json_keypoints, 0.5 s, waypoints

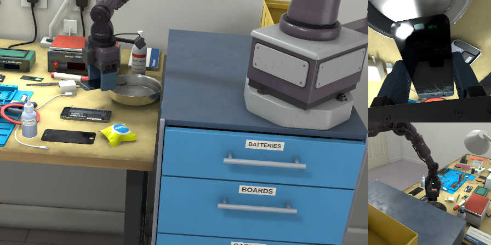R 463 189 77, 3 -4 -100, -98 18 -3, 57. Camera -682 1095 711, 61 -65 -45, -70 -71 8
{"arm": {"points": [460.2, 193.2, 197.0, 501.3, 182.0, 78.4, 425.1, 195.5, 76.0]}}

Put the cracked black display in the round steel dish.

{"arm": {"points": [448.5, 98.1, 187.0, 492.2, 97.5, 69.0, 416.7, 91.0, 65.4]}}
